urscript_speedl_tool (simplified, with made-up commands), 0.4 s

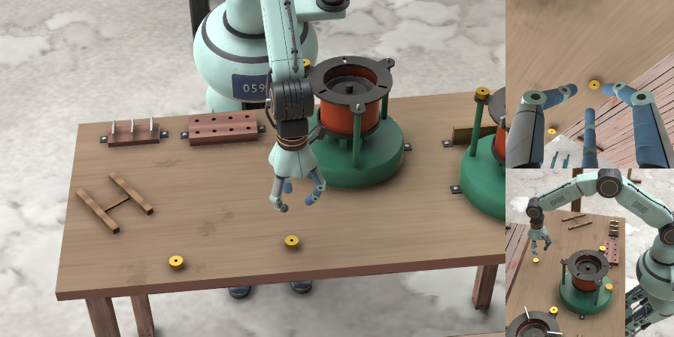R 26 1173 1250, 0 100 1, 33 1 -94, 44, tips 0 -30 146, 26 15 146, -26 15 146. Base. Camera 1289, -3 66 75, 100 5 0

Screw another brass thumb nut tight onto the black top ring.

speedl(in_tool([-0.023, 0.047, 0.113, 0.00, -0.01, -0.69]), a=5)
rq_move(176)
set_thumb([0.000, 0.000, 0.000])
set_index([0.000, 0.000, 0.000])
set_middle([0.000, 0.000, 0.000])
set_base([0.000, 0.000, 0.000])
